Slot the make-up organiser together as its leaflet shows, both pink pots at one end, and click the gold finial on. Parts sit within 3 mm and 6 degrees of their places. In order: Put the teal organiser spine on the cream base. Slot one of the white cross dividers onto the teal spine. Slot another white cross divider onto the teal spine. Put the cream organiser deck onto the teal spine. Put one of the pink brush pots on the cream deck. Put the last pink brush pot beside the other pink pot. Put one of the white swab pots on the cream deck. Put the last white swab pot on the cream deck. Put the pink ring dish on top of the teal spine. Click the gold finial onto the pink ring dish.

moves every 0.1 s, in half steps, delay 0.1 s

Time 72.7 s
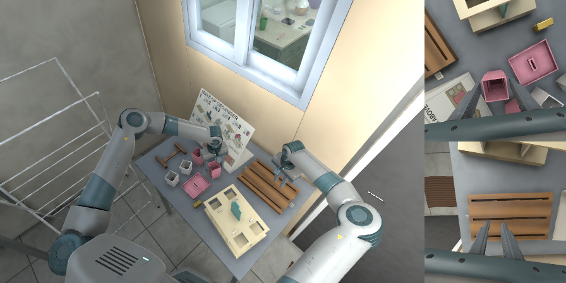C552 R571743377500600500444500583028e589650296 L493754405500600499408500461071e418648387

hold
L498498499502500501460
L498498499502500501460
L498498499500500500460
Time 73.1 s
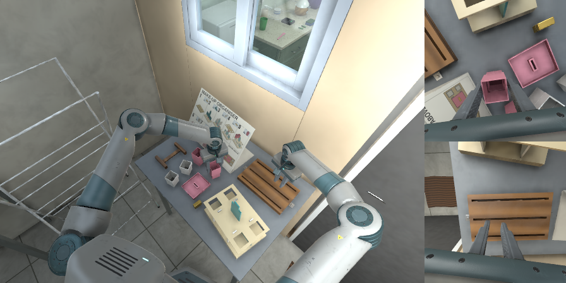C552 R571743377500600500444500583028e589650296 L493754404500600500408500461051e418649387

L498498499500500500490
L498498499500500500490
L498498499500500500490
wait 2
L497498496
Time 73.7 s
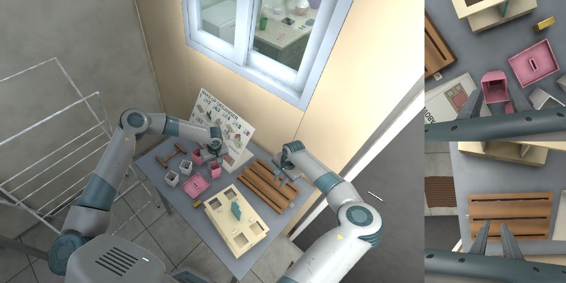C552 R571743377500600500444500583028e589650296 L493754405500600500408500461051e418649387

hold
hold
hold
L498484499
L499468497
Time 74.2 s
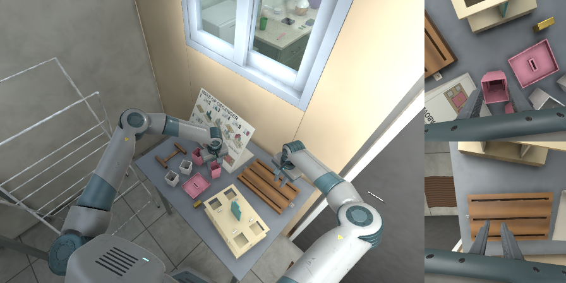C552 R571743377500600500444500583028e589650296 L493754404500600500408500461051e418649387

L505438487500496500500
L512416468500494500500
L524400443500492500500e513434479
L533394420500490500500
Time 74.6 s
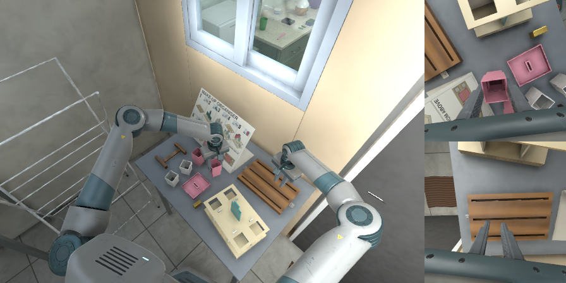C552 R570743377500600500444500583028e589650296 L494743402500600500409500459051e417644386

L540394408500490500500
L542400403500488500500
L541414404498490499500
L538434407498490499500e541452467
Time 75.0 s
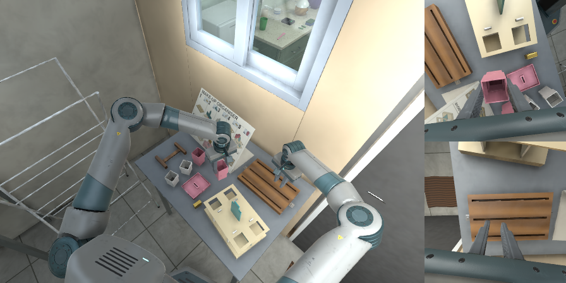C552 R571743377500600500444500583028e589650296 L502726386500600501412500453051e421630381

L539460405497490501500
L541486406500490500500
L535510417500490500500
L525524437500492500500
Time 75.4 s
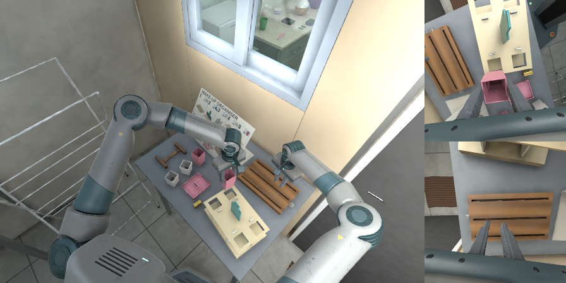C552 R571743377500600500444500583028e588650297 L509720369500600500415500448051e428622375

L512530463498494499500
L503528486
L497518496
hold
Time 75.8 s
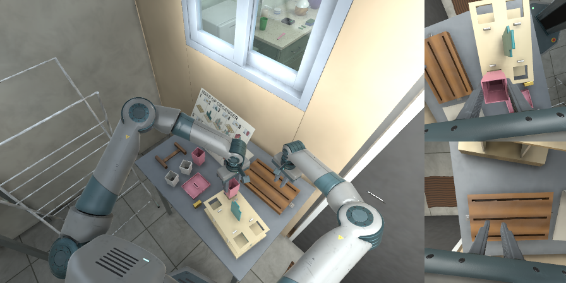C552 R571743377500600500444500583028e588650297 L512725363500600500417500445051e434623373

hold
hold
hold
L498500499
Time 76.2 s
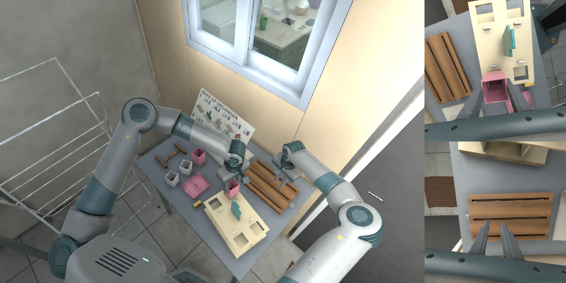C552 R571743377500600500444500583028e589650296 L511725363500600500417500445051e434623374

L497504501
L498508499
L498510499
L498512499
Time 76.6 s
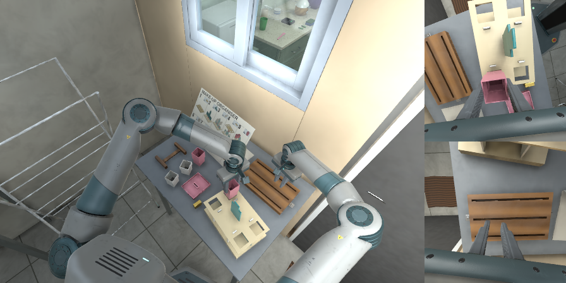C552 R571743377500600500444500583028e588650297 L512726363500600500417500445051e434624374

L498512499
L496512500e507506499
L496512498e507506499
L496512498
